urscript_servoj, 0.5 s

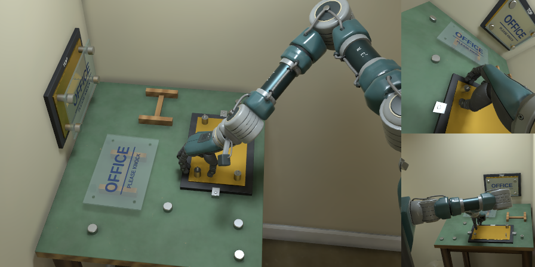R joints 65 91 -97 119 30 -52 86, 419 -413 885, 0 0 -100, 87 -49 0, 48, tips 15 15 125, 24 78 126, 7 78 125, -10 41 65, -21 39 59. Torso joints 743. Base. Camera 597 399 1919, -15 -67 -73, -98 21 1
servoj([1.1352, 1.5864, -1.6936, 2.0836, 0.5271, -0.9010, 1.5078])
rq_move(128)
set_thumb([0.015, 0.015, 0.125])
set_index([0.024, 0.078, 0.126])
set_middle([0.007, 0.078, 0.125])
set_ring([-0.010, 0.041, 0.065])
set_little([-0.021, 0.039, 0.059])
set_torso([0.743])
set_base([0.000, 0.000, 0.0000])

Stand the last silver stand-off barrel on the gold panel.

servoj([1.2047, 1.7253, -1.6751, 2.1295, 0.6413, -0.9307, 1.4337])
rq_move(129)
set_index([0.024, 0.078, 0.125])
set_ring([-0.010, 0.041, 0.066])
set_little([-0.021, 0.039, 0.060])
set_torso([0.741])
set_base([0.000, 0.000, -0.0001])
